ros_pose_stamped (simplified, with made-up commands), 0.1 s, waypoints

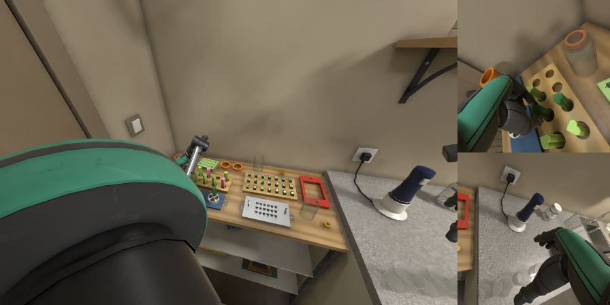R 562 -92 300, 0 0 -100, 100 0 0, 96, tips 15 -12 123, 21 106 124, 4 106 125, -13 107 122, -28 104 102. L 266 675 75, 0 0 -100, 60 -80 0, 5, tips 15 -33 125, 16 -62 125, 6 -44 72, -10 -41 64, -21 -39 58. Base. Head 51 34. Camera 59 69 611, 52 64 -57, 78 -63 -1
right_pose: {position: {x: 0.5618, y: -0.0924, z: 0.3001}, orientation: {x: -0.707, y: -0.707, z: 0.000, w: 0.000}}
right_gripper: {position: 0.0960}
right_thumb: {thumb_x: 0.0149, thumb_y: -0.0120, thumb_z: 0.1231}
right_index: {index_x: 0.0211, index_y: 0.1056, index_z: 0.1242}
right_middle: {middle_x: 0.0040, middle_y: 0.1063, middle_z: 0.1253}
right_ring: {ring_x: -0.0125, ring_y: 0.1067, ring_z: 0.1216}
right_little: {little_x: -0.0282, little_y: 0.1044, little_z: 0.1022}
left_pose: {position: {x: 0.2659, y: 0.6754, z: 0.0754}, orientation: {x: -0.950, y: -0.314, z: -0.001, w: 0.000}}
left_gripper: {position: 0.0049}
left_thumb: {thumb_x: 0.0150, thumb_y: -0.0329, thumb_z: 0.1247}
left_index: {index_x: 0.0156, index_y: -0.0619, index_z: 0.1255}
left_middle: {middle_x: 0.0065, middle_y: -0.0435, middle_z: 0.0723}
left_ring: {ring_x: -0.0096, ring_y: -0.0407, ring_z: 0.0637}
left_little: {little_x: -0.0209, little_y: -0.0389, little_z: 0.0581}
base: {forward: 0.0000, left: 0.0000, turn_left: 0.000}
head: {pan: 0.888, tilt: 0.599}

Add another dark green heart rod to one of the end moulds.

right_pose: {position: {x: 0.5620, y: -0.0925, z: 0.2995}, orientation: {x: -0.707, y: -0.707, z: 0.000, w: 0.000}}
left_pose: {position: {x: 0.2659, y: 0.6753, z: 0.0905}, orientation: {x: -0.950, y: -0.314, z: -0.002, w: 0.000}}
left_gripper: {position: 0.0009}
left_thumb: {thumb_x: 0.0159, thumb_y: -0.0403, thumb_z: 0.1227}
left_index: {index_x: 0.0165, index_y: -0.0559, index_z: 0.1240}
left_middle: {middle_x: 0.0065, middle_y: -0.0435, middle_z: 0.0695}
left_ring: {ring_x: -0.0096, ring_y: -0.0407, ring_z: 0.0608}
left_little: {little_x: -0.0203, little_y: -0.0387, little_z: 0.0569}
head: {pan: 0.872, tilt: 0.603}
